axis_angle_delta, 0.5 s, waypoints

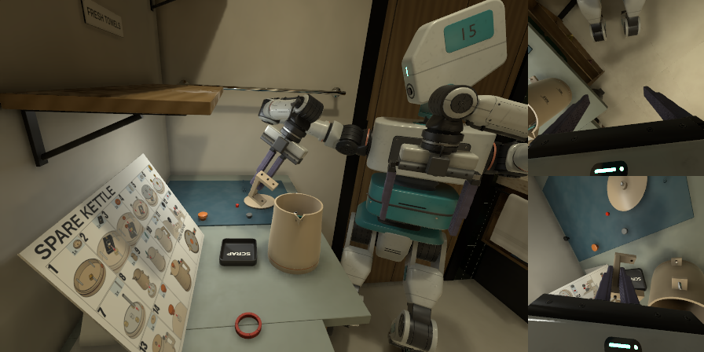R 399 -452 972, 20 -46 -87, 7 89 -46, 15. L 439 -37 981, 0 0 -100, 0 100 0, 128. Base. Camera 1043 -163 1261, -86 -36 -35, -40 91 5

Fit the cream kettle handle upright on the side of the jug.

right position: 0.9 1.3 -0.5; rotation: 0.17 -0.48 -0.86 20.4; gripper: 0.0
left position: 0.0 0.0 0.0
base: 0.0 0.0 0.0
